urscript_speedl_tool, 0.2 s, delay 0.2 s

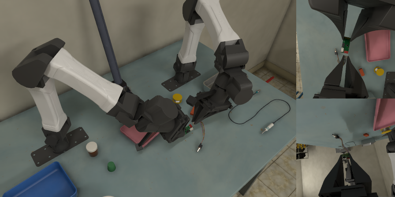R 106 652 472, 76 53 39, -45 -1 89, 21. L 158 630 506, -26 96 -15, -47 1 88, 9. Camera 753, 0 72 69, 100 0 0

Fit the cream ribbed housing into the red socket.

speedl(in_tool([-0.005, -0.004, 0.000, 0.01, -0.01, -0.01]), a=5) # right
rq_move(218) # right
speedl(in_tool([0.003, -0.003, 0.003, 0.02, 0.02, 0.01]), a=5) # left
rq_move(234) # left
